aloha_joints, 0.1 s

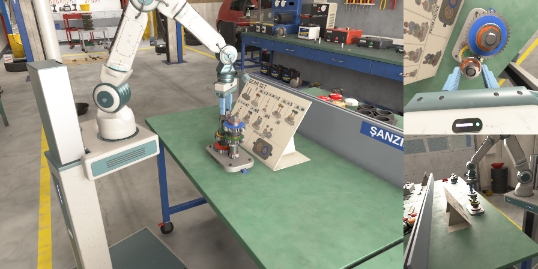R joints 52 20 20 115 -9 47 -134, 423 -250 210, 1 0 -100, -95 -30 -1, 45. Torso joints 600. Base. Camera -401 -1052 644, 59 68 -43, 75 -66 -2
[0.902, 0.350, 0.356, 1.999, -0.163, 0.813, -2.332, 0.41, 0.600, 0.000, 0.000, 0.000]

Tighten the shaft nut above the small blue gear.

[0.902, 0.350, 0.356, 1.999, -0.162, 0.814, -2.332, 0.41, 0.600, 0.000, 0.000, 0.000]
